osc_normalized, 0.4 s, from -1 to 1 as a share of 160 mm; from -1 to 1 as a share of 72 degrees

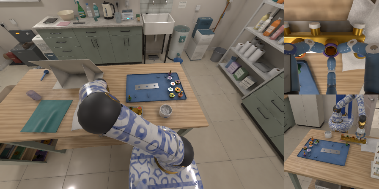R 374 341 937, -1 0 -100, 56 83 0, 28, tips 0 -24 132, 19 10 132, -18 10 132. Base. Head -4 54. Camera 13 146 1588, 59 -4 -81, -7 -100 0

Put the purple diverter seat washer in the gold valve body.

[-0.001, -0.002, -0.007, 0.000, 0.000, 0.014, 0.64, 0.000, -0.018, 0.018, 0.017, 0.012, 0.013, -0.018, 0.017, 0.013, 0.000, 0.000, 0.000, 0.000, 0.000]
